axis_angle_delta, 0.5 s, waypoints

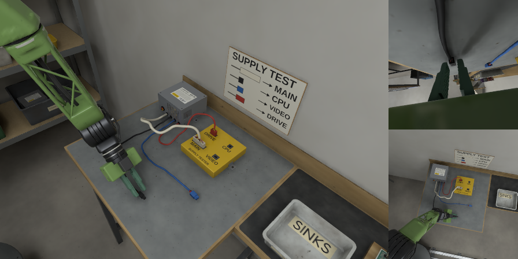R 835 -107 12, 35 -58 -73, 86 51 0, 19. Base. Camera 851 -579 727, 22 68 -69, 96 -29 2

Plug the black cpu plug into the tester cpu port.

position: 0.0 -0.3 -0.6; rotation: 0.38 -0.91 -0.16 0.1
base: 0.0 0.0 0.0
